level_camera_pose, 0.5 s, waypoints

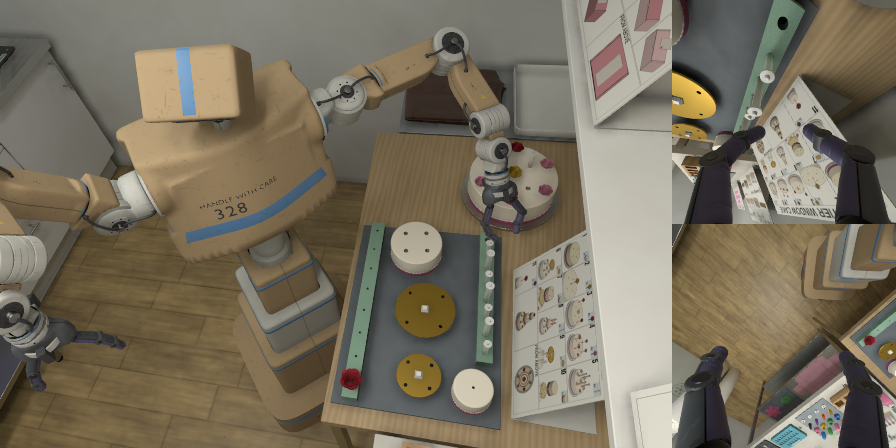R -556 835 328, 0 100 0, 88 0 48, 126, tips 0 -74 146, 0 74 147. L 325 1150 767, 16 85 -50, 95 0 31, 43, tips 0 30 146, 0 -30 146. Base. Camera 1322, -9 81 58, 99 11 0
R361709332500600500588500548126t500500500i500500500 L581788442516585450595500531043t500500500i500500500 B500500500

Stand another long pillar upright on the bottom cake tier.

L572794435512585449598500522044 B500500499
